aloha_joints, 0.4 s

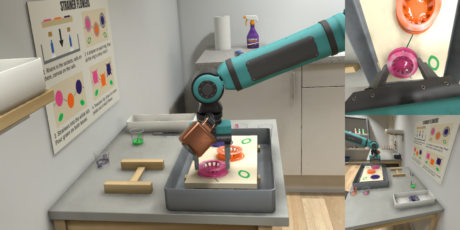R joints 1 -8 117 0 71 -91, 560 -8 78, 1 0 -100, -100 0 -1, 73. Camera 543 1062 550, 10 -95 -29, -99 -8 -8
[0.017, -0.141, 2.037, 0.001, 1.238, -1.589, 0.67]

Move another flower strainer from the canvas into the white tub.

[0.017, -0.145, 2.019, 0.001, 1.260, -1.590, 0.61]
